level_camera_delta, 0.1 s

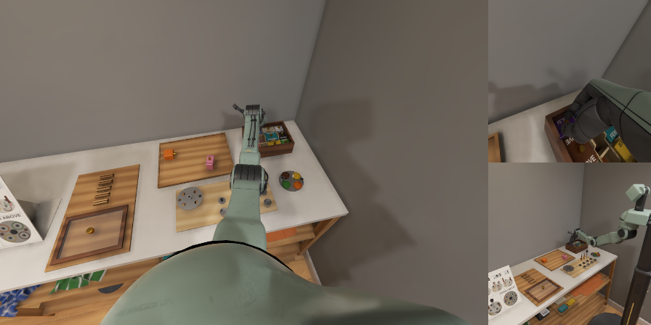R 37 706 800, -29 94 18, 64 5 77, 2, tips 18 39 148, 22 69 150, 8 52 80, -13 45 75. Base. Head -19 52. Camera 786, 0 78 62, 100 0 0

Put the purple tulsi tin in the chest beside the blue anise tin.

R500487500500500500505t501496500i499506500m500500501r500500500 B500500500
